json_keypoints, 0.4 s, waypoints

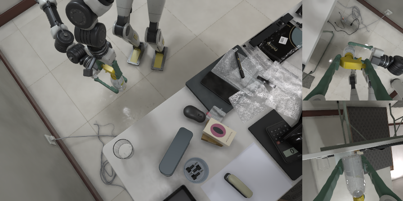R 574 90 23, 34 92 -21, -94 34 1, 49. L 571 76 165, 0 -1 -100, -24 -97 1, 71. Camera 906 405 985, -29 -15 -94, -28 96 -7
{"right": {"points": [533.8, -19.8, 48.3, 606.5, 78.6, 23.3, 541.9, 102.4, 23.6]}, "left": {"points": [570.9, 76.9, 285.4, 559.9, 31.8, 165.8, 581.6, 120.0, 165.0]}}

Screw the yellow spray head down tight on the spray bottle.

{"right": {"points": [533.6, -20.2, 49.2, 603.7, 79.1, 24.2, 544.3, 100.9, 24.2]}, "left": {"points": [562.0, 84.0, 284.6, 525.4, 65.2, 164.7, 598.1, 102.3, 164.4]}}
